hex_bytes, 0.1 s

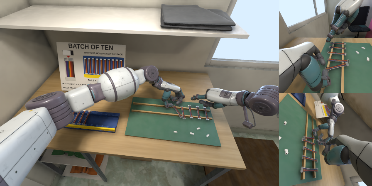R 359 540 451, 10 90 42, -80 -17 57, 0, tips 44 96 117, 40 136 150, 8 49 80. L 201 612 496, 20 91 -37, -92 5 -38, 9, tips 25 -38 132, 26 -80 135, 8 -54 93. Base. Head 0 46. Camera 631, 0 72 70, 100 0 0

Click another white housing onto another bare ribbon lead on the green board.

800800800800800800FFF8008008008008008008008008007FC80480E800800800EC8800800800800800800800800800800800800800800
